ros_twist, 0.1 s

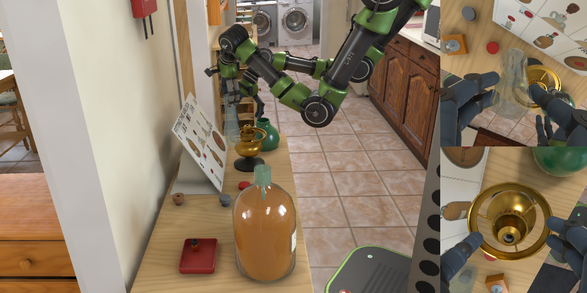R 598 142 206, 2 0 -100, -52 -86 -1, 72, tips 0 -44 145, 12 45 147, -12 45 147. L 569 281 323, 1 0 -100, 87 -50 1, 31, tips 0 24 145, 12 -24 146, -12 -23 146. Base. Camera -274 1306 777, 60 -68 -43, -77 -63 -7

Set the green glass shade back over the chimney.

right_twist: {linear: {x: 0.068, y: -0.223, z: -0.049}, angular: {x: -0.02, y: -0.03, z: 0.01}}
right_gripper: {position: 0.071}
right_thumb: {thumb_x: 0.000, thumb_y: 0.000, thumb_z: 0.000}
right_index: {index_x: 0.000, index_y: 0.000, index_z: 0.000}
right_middle: {middle_x: 0.000, middle_y: 0.000, middle_z: 0.000}
left_twist: {linear: {x: 0.017, y: -0.211, z: 0.067}, angular: {x: 0.00, y: 0.01, z: -0.09}}
left_gripper: {position: 0.016}
left_thumb: {thumb_x: 0.000, thumb_y: 0.000, thumb_z: 0.000}
left_index: {index_x: 0.000, index_y: 0.000, index_z: 0.000}
left_middle: {middle_x: 0.000, middle_y: 0.000, middle_z: 0.000}
cmd_vel: {linear: {x: 0.000, y: 0.000}, angular: {z: 0.00}}
